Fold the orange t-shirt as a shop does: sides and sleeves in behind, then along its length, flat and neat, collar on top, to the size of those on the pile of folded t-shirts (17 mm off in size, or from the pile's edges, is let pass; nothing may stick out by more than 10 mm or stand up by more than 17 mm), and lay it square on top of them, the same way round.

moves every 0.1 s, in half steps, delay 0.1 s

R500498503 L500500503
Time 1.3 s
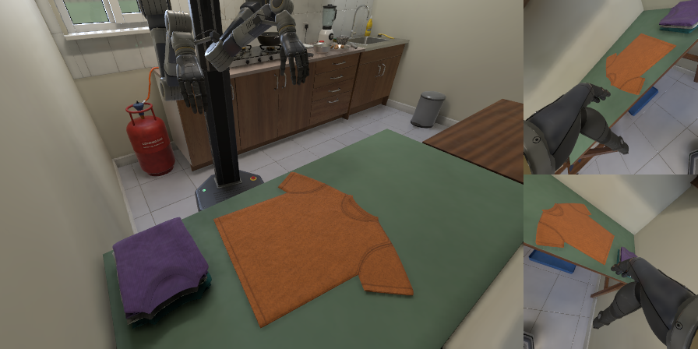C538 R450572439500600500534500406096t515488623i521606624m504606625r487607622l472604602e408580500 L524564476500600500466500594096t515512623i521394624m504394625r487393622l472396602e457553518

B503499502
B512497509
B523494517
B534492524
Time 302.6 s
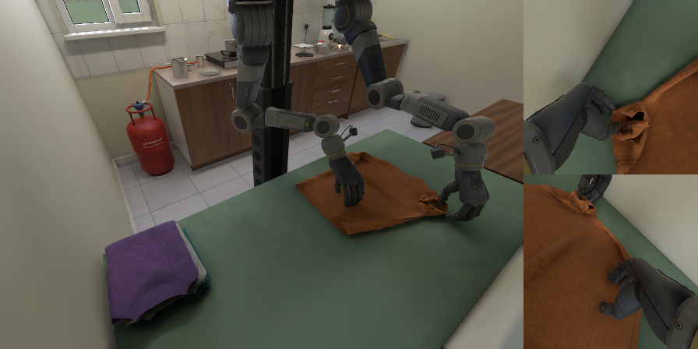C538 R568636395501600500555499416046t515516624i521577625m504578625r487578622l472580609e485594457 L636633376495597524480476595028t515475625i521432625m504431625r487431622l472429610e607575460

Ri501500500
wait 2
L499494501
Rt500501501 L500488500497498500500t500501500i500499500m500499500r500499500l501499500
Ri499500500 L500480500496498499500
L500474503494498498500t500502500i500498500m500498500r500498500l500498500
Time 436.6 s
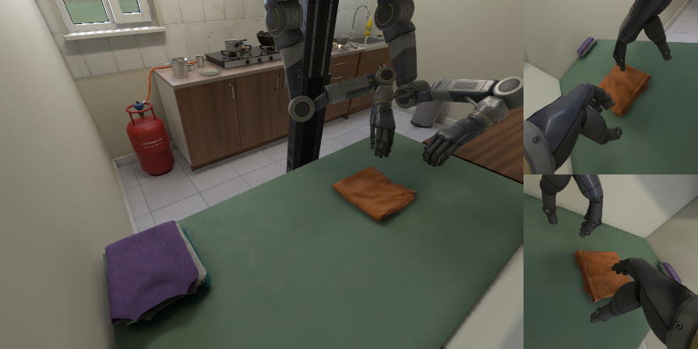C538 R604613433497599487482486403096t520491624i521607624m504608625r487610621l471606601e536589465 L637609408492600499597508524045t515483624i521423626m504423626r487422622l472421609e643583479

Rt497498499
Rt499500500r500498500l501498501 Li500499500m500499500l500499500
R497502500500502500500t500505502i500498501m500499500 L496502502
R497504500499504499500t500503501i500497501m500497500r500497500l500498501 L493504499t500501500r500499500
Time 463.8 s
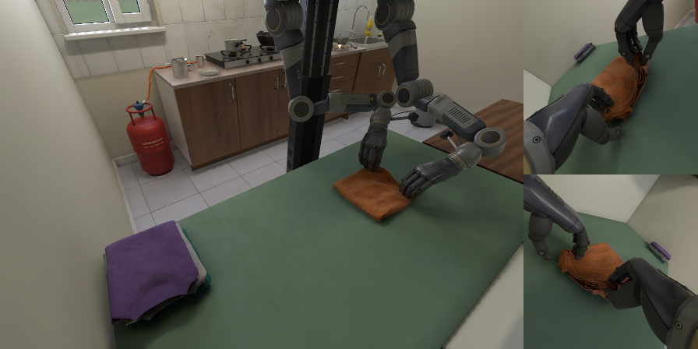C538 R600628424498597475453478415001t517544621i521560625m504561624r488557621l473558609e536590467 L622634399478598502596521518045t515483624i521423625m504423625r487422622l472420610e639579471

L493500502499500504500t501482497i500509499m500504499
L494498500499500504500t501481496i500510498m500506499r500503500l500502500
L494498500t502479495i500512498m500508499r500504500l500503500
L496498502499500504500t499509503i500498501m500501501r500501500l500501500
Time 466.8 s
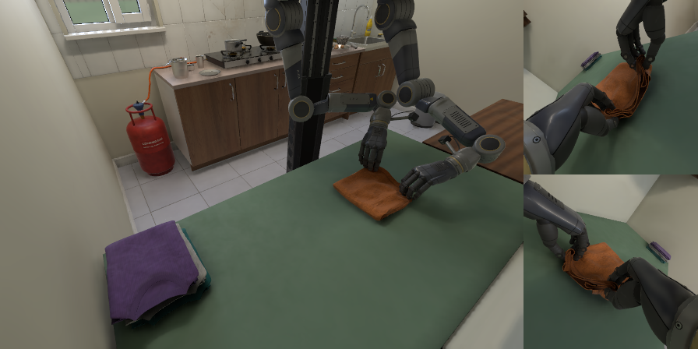C538 R600628424498597475453477415001t517544621i521560625m504561624r488556621l473558609e536590467 L619635399466594500593533517009t515463624i521439625m504438625r487443622l472441609e639577469

Rm500497499 L503494503t500508501i500495501m500496501r500492500l500492500
Ri499490497r500499500 L503494503m500497500r500492500l500492500
Rt500509496 L503494503t500509500i500494500m500495500r500491500l500491500
L503496503t500504500i500498500m500499500r500497500l500496500
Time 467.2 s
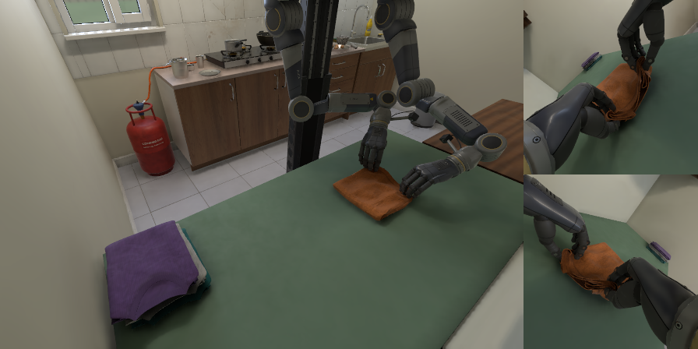C538 R600628424498597475453478415001t517545622i521560626m504561624r488556621l473558609e536590467 L619634399466594500593533517020t515470625i521435626m504435625r487435622l472433609e639578470

R499496501t500510496i499489496m501497499l500499500 L503496503t500506500i500495500m500495500r500495500l500494500
R500494500 L503496503t500503500i500498500m500497500r500497500l500497500
R499492499 L503496503t500505500i500495500m500495500r500495500l500495500
R497492500 L503496503t500503500i500497500l500498500
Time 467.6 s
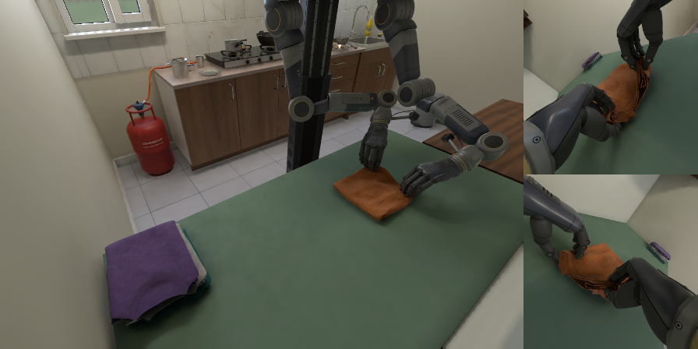C538 R600627424498597475453478415001t517545622i521560626m504561624r488556621l473557609e536590467 L621633399466594500593533517031t515476624i521430626m504430625r487429622l472427609e640577470

R497492500 L503496503t500505500i500495500m500496500r500495500l500496500
R499492501 L503496503t500503500i500497500r500497500
R499492501 Lt500505500i500496500m500496500r500496500l500495500
R499492501 L502496504
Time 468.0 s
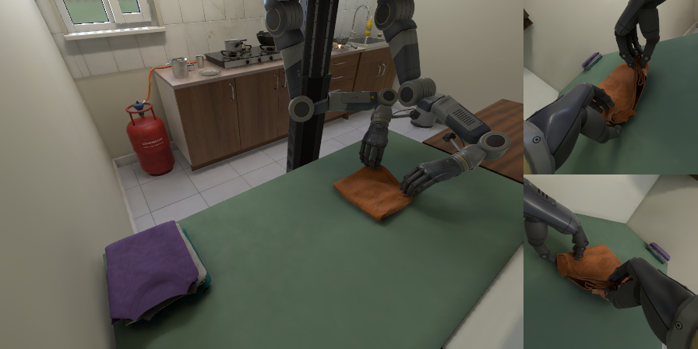C538 R600625424498597475453478415001t517545622i521560626m504561624r488556621l473557609e536590467 L622633399466594500593533517040t515481624i521425626m504425626r487424622l472423609e640577470

R497492500 L503496505
R499492499 L505498507
R499492499 L506498508
R499492501 L506498508
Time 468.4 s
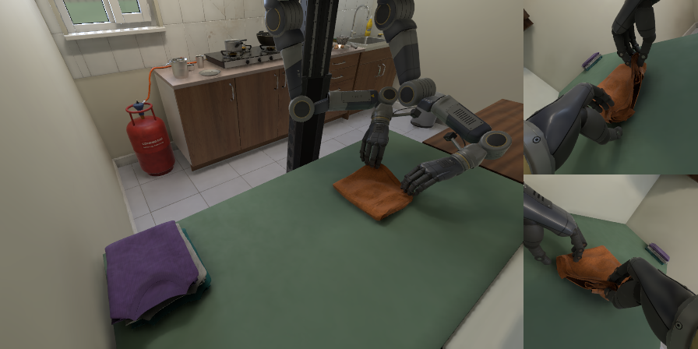C538 R600624424498597475453477415001t517545622i521560626m504561624r488556621l473557609e536589467 L623632400466594500593533517045t515484624i521423626m504423626r487422622l472420609e640578470

R499492501 L506498508
R499492501 L506498508
hold
R497496500
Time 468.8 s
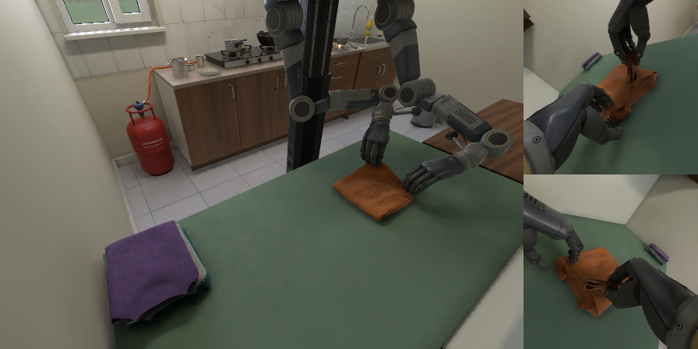C538 R600622424498597475453478415001t517545622i521560626m504561624r488556621l473557609e536589466 L625632401466594500593533517045t515484624i521423626m504423626r487422622l472420609e641578471

hold
hold
R499500501
hold
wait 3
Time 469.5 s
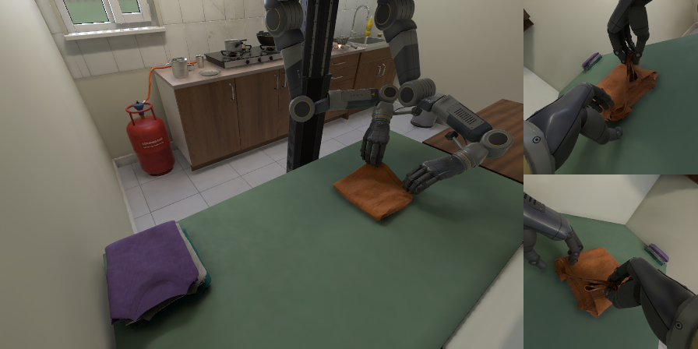C538 R600622423498597475453478415001t517545622i521560626m504561624r488556621l473557609e536589466 L625632401466594500593533517045t515484624i521423626m504423626r487422622l472420609e641578471

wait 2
R497502503500502500500
R496506502503504500500
R494510500504506498500
R494514500505508497500
R494518500507510495500
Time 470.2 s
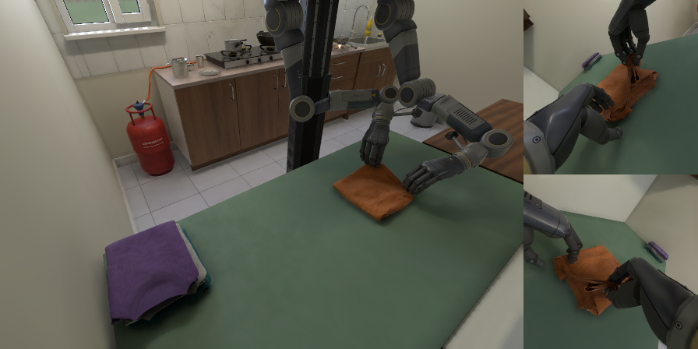C538 R599624424498597477450479416001t517545622i521560626m504561624r488556621l473557609e536589466 L625632401466594500593533517045t515484624i521423626m504423626r487422622l472420609e641578471

R494520500507512495500
R492520501508512497500
R492520501508512497500
R494520500507510495500
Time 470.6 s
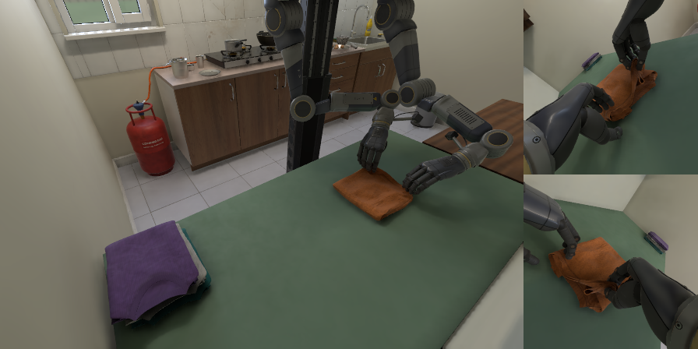C538 R598628424499599483443486419001t517545622i521560626m504561624r488556621l473557609e537589466 L625632401466594500593533517045t515484624i521423626m504423626r487422622l472420609e641578471

R494516500505508497500
R494512500504506498500
R496508502504504498500
R497504503504502496500t500505498i500492497m500498499r500501501l500502500
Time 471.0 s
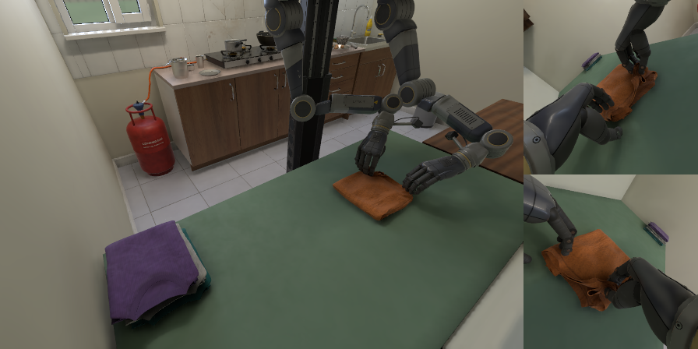C538 R598632424500599487437490423001t516545622i521560626m504561624r488556621l473557609e538589467 L625632401466594500593533517045t515484624i521423626m504423626r487422622l472420609e641578471

R500500503505502494500t499494501i500498499m500501500r500505501l500506500
R500498506508500494500t499486503i500503500m500503501r500508500l500507500
R500498506508500494500t499486502i500504500l500506500
R500498503508500494500t499487501i500509500m499505500r500507500l500507500
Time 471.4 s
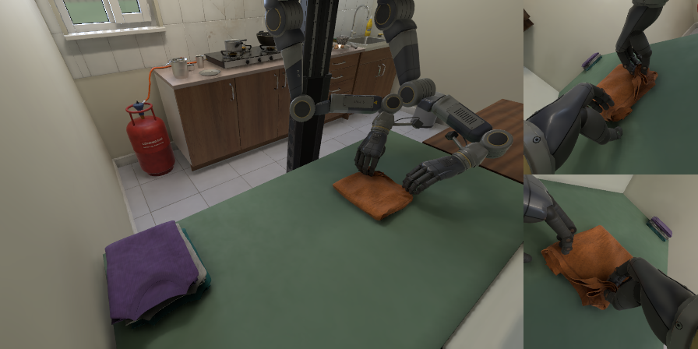C538 R598633424504600492436496423007t516539623i521560625m504562625r488560622l473562609e537589467 L624632401466594500593533517045t515484624i521423626m504423626r487422622l472420609e641578471

R500498503508500494500t500495500i500506500m499503500r500503500l500504500
R500498506508500494500t500495500i500507500m500506500r500505500l500506500
R500498506507500493500t500496500i500503500m500506500r500504500
R502498504505500494500t500495500i500504500m500508500r500506500l500505500
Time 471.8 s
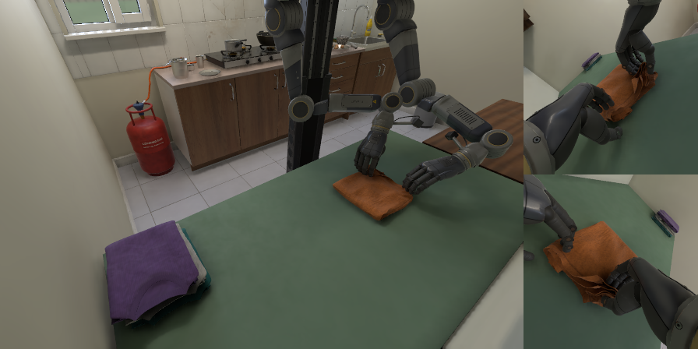C538 R599633425509600498436504423025t515527624i521568625m504567625r488567622l473569609e536590467 L625632401466594500593533517045t515484624i521423626m504423626r487422622l472420609e641578471

R502498504505500497500t500496500m500507500l500504500
R502498504t500495500i500504500m500508500r500505500l500505500
R502498507t500495500i500504500m500507500r500504500l500505500
R502498507t500495500i500504500m500507500r500505500l500505500
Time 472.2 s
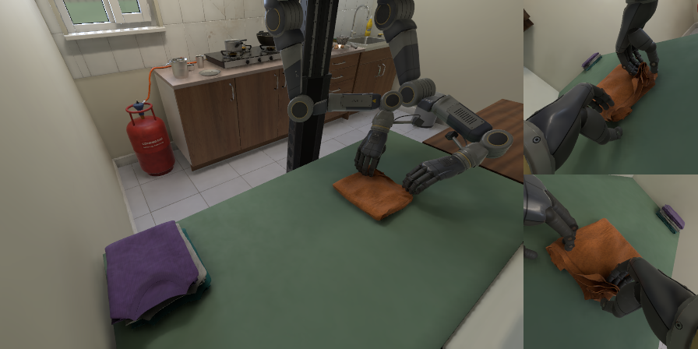C538 R599632426512599502436509423037t515522624i521573625m504576625r488573622l472575609e536590467 L624632401466594500593533517045t515484624i521423626m504423626r487422622l472420609e641578471

R502498507t500495500i500504500m500506500r500505500l500504500
R502500507t500495500i500504500m500505500r500504500l500504500
R502500507t500495500i500505500m500505500r500504500l500504500
R502498504t500496500i500504500r500504500l500504500
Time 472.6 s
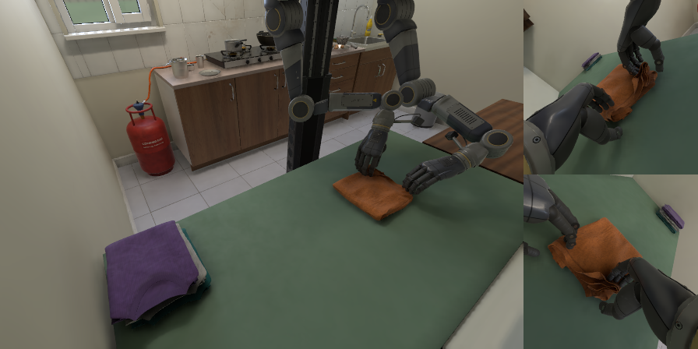C538 R600632427512599502436509423050t515515624i521578625m504583625r488579622l472581609e537590467 L625632401466594500593533517045t515484624i521423626m504423626r487422622l472420609e641578471

R502498504m500503501
Rm500501501
R499500501497500500500m500500501
R500502503489500506500m500498500
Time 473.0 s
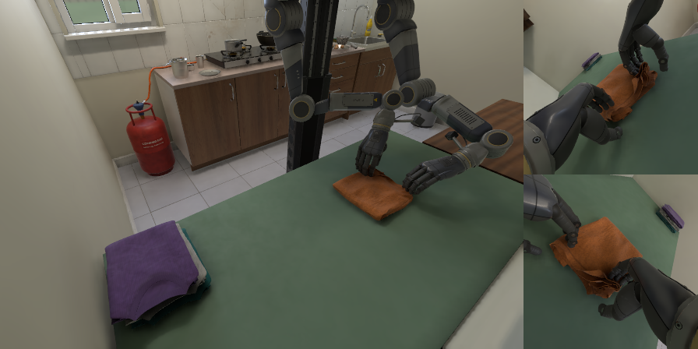C538 R601632428511599502436509423058t515512624i521582625m504587625r488583622l472585609e537589467 L625632401466594500593533517045t515484624i521423626m504423626r487422622l472420609e641578471

R500508506484500512500
R503508505481500515500m500498500
R502508504482500514500m500498500
R499506504488500511500m500497500
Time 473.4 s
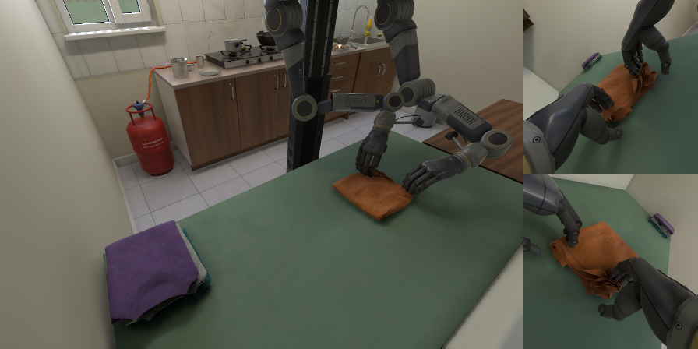C538 R601633428503600491436495423057t515512624i521582625m504585625r488583622l472585609e540588467 L624632401466594500593533517045t515484624i521423626m504423626r487422622l472420609e641578471

R500504503492500506500
R499502501495500503500
Rm500498500
hold
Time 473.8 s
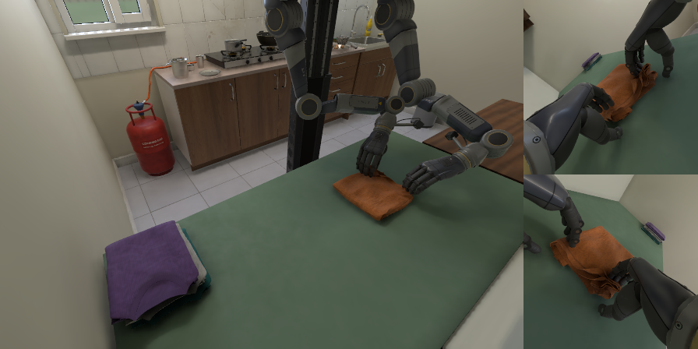C538 R601634428497599484437486424056t515512624i521582625m504583625r488583622l472585609e542588467 L625632401466594500593533517045t515484624i521423626m504423626r487422622l472420609e641578471

hold
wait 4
R499502501i499501500
R499504501
hold
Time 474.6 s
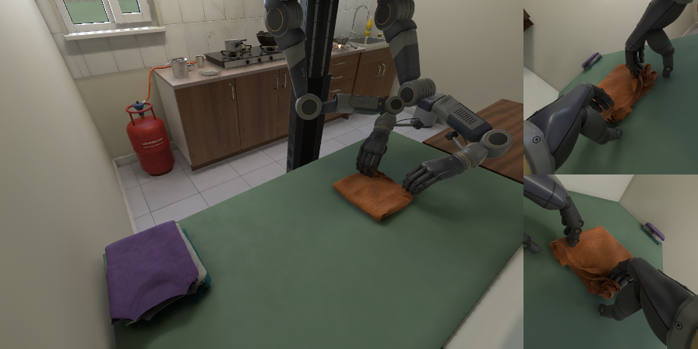C538 R601635428497599484437486424055t515512624i521582625m504582625r488583622l472585609e542588467 L625632401466594500593533517045t515484624i521423626m504423626r487422622l472420609e641578471

hold
R497504500m501499499
Ri501500500
Rt501499501
hold
Rm500500501
hold
Rm499500501
hold
Rt501501500i500499500m499499500r500499500l500498500
R497504500t501503499i500498500r500494500l500494500
Rt501509499i500495500m500497499l500494500
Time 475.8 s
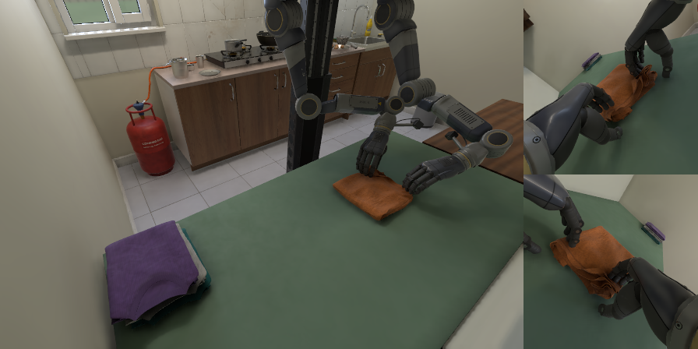C538 R601635428498599484437486424055t514512625i521582625m504582626r488583622l472584609e542588467 L624632401466594500593533517045t515484624i521423626m504423626r487422622l472420609e641578471

R496502499499500501500t502520497i500490499m500494499r500495500l500496500
R494502498t502525495i499486498m500491498r500496500l500497500
Rt501518496i499488498m500491499r500495500l500495500
R496502499499500501500t499489502i500502501m500499501r500499500l500499500 L497496503
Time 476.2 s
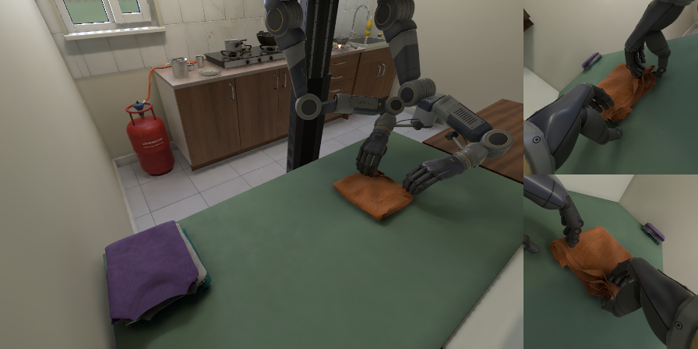C538 R601635427497599483437485424030t516530622i521573624m504577624r488576622l472578609e542588467 L625632401466594500593533517045t515484624i521423626m504423626r487422622l472420609e641578471

Ri501507502m500501502r500501500
R496502499497500500500t499487503i501506502m500500502r500499500l501500500
R494502498r500499500
R494502498t500501501i500499501m500498501r500498500
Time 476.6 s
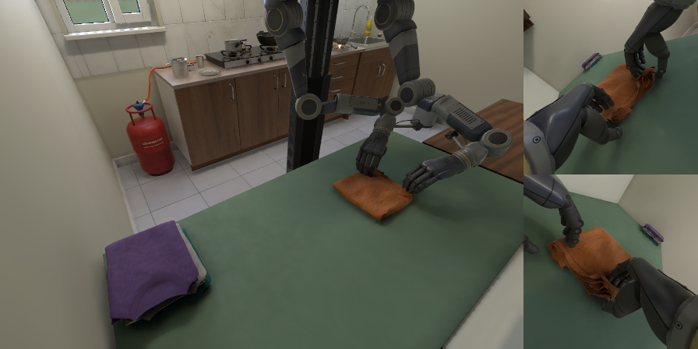C538 R600635427496598482437484424037t515521624i521574626m504573625r488574622l472576609e542588467 L624632401466594500593533517045t515484624i521423626m504423626r487422622l472420609e641578471

R494504498499500501500t500505500i500497500m500499500r500494500l500494500 L497500500
R494504498t501513498i500492498m500497499r500494500l500493500
R493504496t502524494i500488497m500495498r500494500l500494500
R494502498499500501500t502528491i499485496m500492498l500497500
